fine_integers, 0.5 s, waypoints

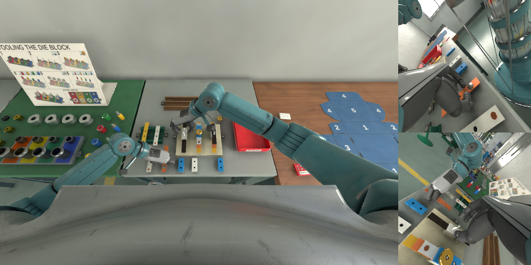R 392 65 105, -1 0 -100, 5 100 0, 33, tips 15 23 124, 24 71 125, 7 71 125. L 276 158 -1, 0 0 -100, 0 100 0, 7, tips 18 -31 107, 18 -61 108, 6 -44 65. Base. Head 0 62. Camera 112 0 610, 47 0 -88, 0 -100 0
39168,6468,10550,-753,-31354,48,3298,1509,2269,12425,2366,7062,12538,676,7072,12539,27606,15792,-83,-18,31386,30,659,1789,-3135,10655,1828,-6148,10846,633,-4441,6484,0,0,0,-11,10799

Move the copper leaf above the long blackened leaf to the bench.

41040,7125,5458,-783,-31404,35,2981,1509,2469,12425,2366,6762,12538,675,6773,12539,27603,15796,-65,-28,31377,39,1306,1683,-2652,10651,1726,-6726,10847,635,-4345,6690,-10,-2,0,-10,10793
